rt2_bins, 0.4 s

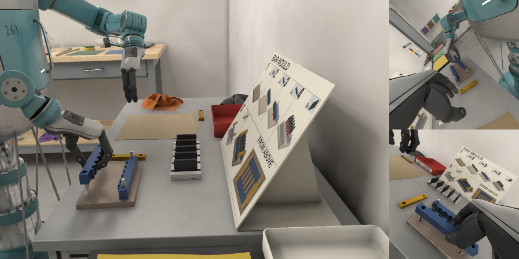R 297 -141 72, -1 22 -97, 99 11 2, 15, tips 13 31 124, 17 63 125, 3 60 125. L 345 135 151, 0 -1 -100, -10 100 -1, 36, tips 15 -21 124, 21 -72 125, 4 -73 125. Base. Camera 527 -821 383, 0 94 -34, 100 -1 -3

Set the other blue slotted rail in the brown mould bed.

0 128 128 123 128 128 128 255 128 128 128 128 128 128 128 128 128 128 128 128 128 128 128 159 128 128 128 128 128 128 128 128 128 128 128 128
